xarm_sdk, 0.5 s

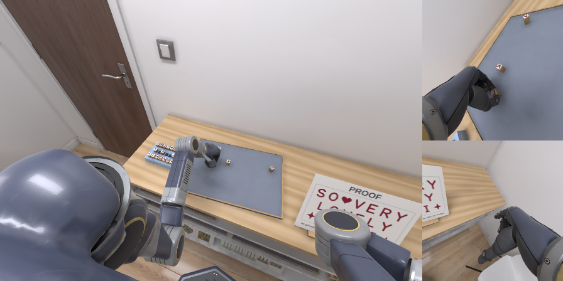R 334 -444 257, 0 0 -100, 68 -73 0, 72, tips 15 -12 123, 15 106 124, 6 44 75, -10 40 66, -22 39 60. L 504 289 33, 0 0 -100, -97 23 0, 7, tips 15 -31 124, 15 -62 125, 6 -44 74, -10 -40 66, -21 -39 60. Base. Head 32 47. Camera 101 42 700, 58 36 -73, 53 -85 0
right.set_servo_cartesian([334.3, -444.4, 256.5, -179.9, 0.1, 43.0])
right.set_gripper_position(637)
right.move_thumb(15.1, -12.3, 123.0)
right.move_index(15.3, 105.5, 123.8)
right.move_middle(6.0, 43.8, 74.6)
right.move_ring(-9.8, 40.4, 66.3)
right.move_little(-21.7, 39.1, 60.1)
left.set_servo_cartesian([503.9, 288.8, 33.4, -179.9, 0.2, -103.0])
left.set_gripper_position(66)
left.move_thumb(14.9, -30.6, 124.1)
left.move_index(15.2, -62.4, 125.4)
left.move_middle(6.5, -43.6, 73.9)
left.move_ring(-10.0, -40.1, 66.1)
left.move_little(-21.4, -38.9, 59.5)
base.move(0.0, 0.0, 0.0)
head.move(32.1, 47.1)

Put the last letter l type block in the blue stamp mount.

right.set_servo_cartesian([334.4, -444.3, 256.5, -179.9, 0.1, 43.0])
right.set_gripper_position(634)
right.move_thumb(14.9, -12.0, 123.1)
right.move_index(15.6, 105.6, 124.2)
right.move_middle(6.0, 43.9, 74.7)
right.move_ring(-9.8, 40.6, 66.5)
right.move_little(-21.3, 39.8, 60.8)
left.set_servo_cartesian([504.1, 289.2, 35.8, -179.9, 0.2, -103.0])
left.set_gripper_position(0)
left.move_thumb(15.6, -37.7, 122.3)
left.move_index(16.4, -54.1, 123.3)
left.move_middle(6.5, -43.6, 70.9)
left.move_ring(-10.0, -40.1, 63.1)
left.move_little(-20.4, -38.9, 56.5)
